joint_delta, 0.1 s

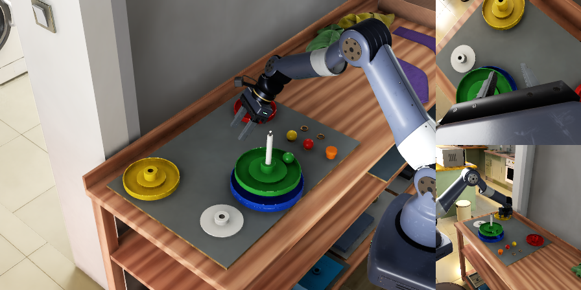R joints 23 55 68 40 52 87, 649 -124 153, 37 39 -84, 72 -69 0, 54. Torso joints 524. Base. Camera 63 1135 1280, 35 -67 -65, -89 -46 0

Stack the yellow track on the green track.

R461544440515466557500
